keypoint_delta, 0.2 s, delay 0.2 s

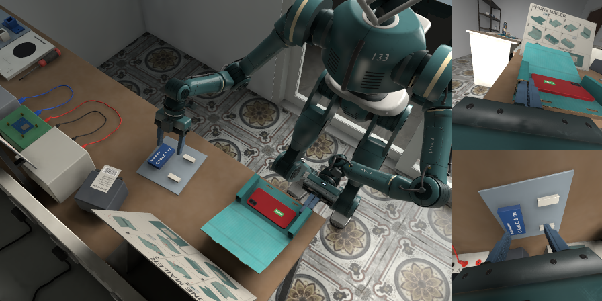R -209 1121 801, -20 91 -37, 88 0 -48, 68. L 221 1171 581, -63 6 -77, -78 -1 63, 2. Base. Camera 1193, -2 82 57, 100 2 0

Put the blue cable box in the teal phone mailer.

R474518508497500511491501500 L501501500503504498496504504
